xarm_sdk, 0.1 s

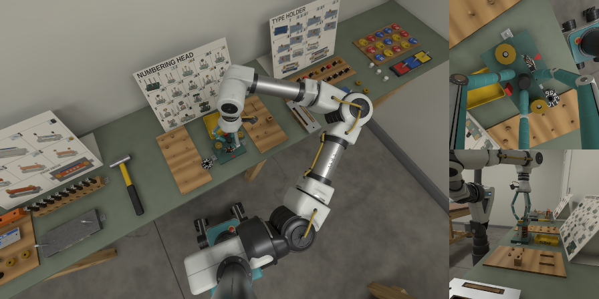R 443 -161 124, 0 0 -100, -62 79 0, 33, tips 0 -24 200, 20 12 200, -20 11 199. Camera 143 -27 867, 34 -12 -93, -35 -94 0
arm.set_servo_cartesian([443.3, -160.5, 124.0, -180.0, -0.3, -142.0])
arm.set_gripper_position(162)
arm.move_thumb(0.0, -23.6, 199.5)
arm.move_index(19.9, 11.9, 199.5)
arm.move_middle(-19.7, 11.1, 199.1)

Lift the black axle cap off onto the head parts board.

arm.set_gripper_position(133)
arm.move_thumb(0.0, -19.6, 199.5)
arm.move_index(16.9, 9.4, 199.5)
arm.move_middle(-16.7, 9.6, 199.1)
